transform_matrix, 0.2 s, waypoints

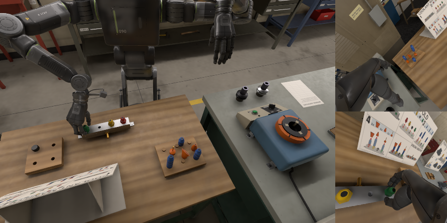R 471 -211 899, -1 0 -100, 96 -29 -1, 34, tips 14 22 124, 24 71 125, 7 71 125, -10 40 66, -22 39 59. L 335 351 1223, 0 0 -100, -100 0 0, 96, tips 15 12 123, 21 -106 124, 4 -106 125, -13 -107 122, -28 -104 102. Base. Camera 967 97 1640, -62 9 -78, 7 100 6
right matrix: 0.294 0.956 -0.009 0.471 0.956 -0.294 0.000 -0.211 -0.002 -0.009 -1.000 0.899; gripper: 0.034; thumb: 0.014 0.022 0.124; index: 0.024 0.071 0.125; middle: 0.007 0.071 0.125; ring: -0.010 0.040 0.066; little: -0.022 0.039 0.059
left matrix: -0.001 -1.000 -0.002 0.335 -1.000 0.001 -0.001 0.351 0.001 0.002 -1.000 1.223; gripper: 0.096; thumb: 0.015 0.012 0.123; index: 0.021 -0.106 0.124; middle: 0.004 -0.106 0.125; ring: -0.013 -0.107 0.122; little: -0.028 -0.104 0.102
base: 0.000 0.000 0.000

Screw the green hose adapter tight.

right matrix: -0.139 0.990 -0.003 0.471 0.990 0.139 0.004 -0.213 0.004 -0.002 -1.000 0.899; thumb: 0.015 0.022 0.124; middle: 0.006 0.071 0.125; little: -0.021 0.039 0.059
left matrix: -0.001 -1.000 -0.003 0.335 -1.000 0.001 -0.001 0.351 0.001 0.003 -1.000 1.223
